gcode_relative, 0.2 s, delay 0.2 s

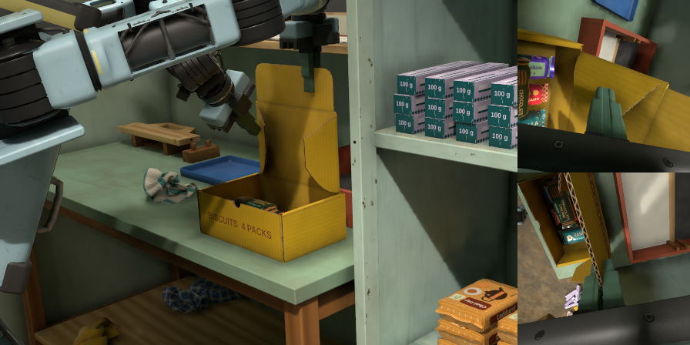R 583 -47 290, 0 -1 -100, 95 31 -1, 2. L 502 62 199, 63 33 -70, 67 23 71, 0. Base. Camera -43 -1343 521, 35 90 -26, 92 -38 -6

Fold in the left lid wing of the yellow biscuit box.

T1 G91 G1 X0.0 Y0.0 Z0.0 A0.0 B0.0 C0.0 S0.0
T2 G91 G1 X1.8 Y-0.9 Z-0.3
